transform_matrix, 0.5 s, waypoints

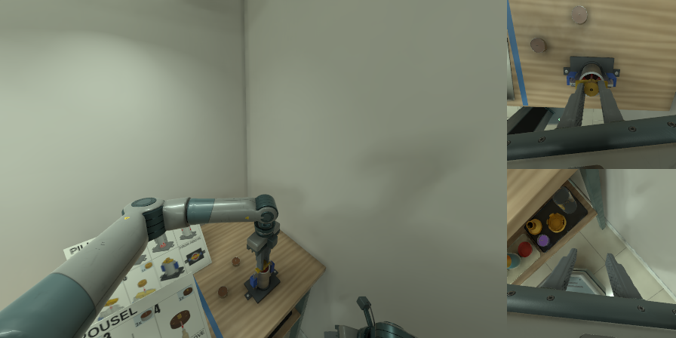R 407 -259 782, 34 16 -93, -11 -97 -21, 56. L 560 -7 940, 0 0 -100, 80 -61 0, 26. Base. Camera 146 4 1547, 89 5 -45, 6 -100 0
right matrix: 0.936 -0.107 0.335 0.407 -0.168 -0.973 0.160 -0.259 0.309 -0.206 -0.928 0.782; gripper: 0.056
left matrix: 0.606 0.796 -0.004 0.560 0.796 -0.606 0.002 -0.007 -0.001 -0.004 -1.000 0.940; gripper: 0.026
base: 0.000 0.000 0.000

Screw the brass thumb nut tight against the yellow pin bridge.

right matrix: 0.935 -0.108 0.339 0.407 -0.169 -0.973 0.154 -0.259 0.313 -0.202 -0.928 0.782
left matrix: 0.978 0.207 0.006 0.560 0.207 -0.978 0.001 -0.007 0.006 0.000 -1.000 0.939; gripper: 0.001
